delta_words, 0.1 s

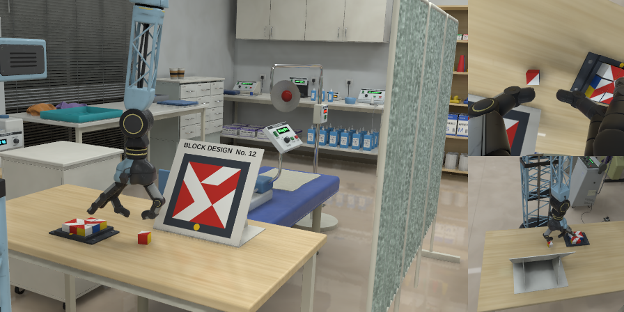R -269 486 1458, -2 100 1, -97 -2 24, 36, tips 0 -31 158, 30 124 157, 0 28 160, -30 125 157. Camera 559, 1 20 98, 100 -3 0

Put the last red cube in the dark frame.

R right 23 down 2 near 11 ccw 2 close 1t500500500i500500500m500500500r500501499
